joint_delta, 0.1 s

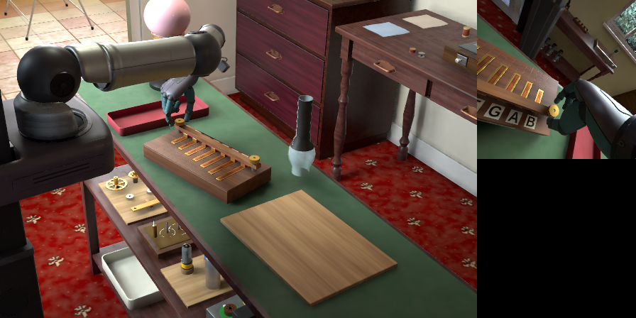R joints -6 97 76 48 -56 99 -130, 496 291 83, 0 0 -100, -100 -3 0, 19, tips 15 23 124, 16 71 125, 6 43 74, -10 40 66, -21 39 60. Torso joints 806. Base. Camera -311 -1161 940, 49 71 -51, 83 -56 2

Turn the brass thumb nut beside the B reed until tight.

R497499498498498501498499t500500500i500500500m500500500r500500500l500500500 B500500500
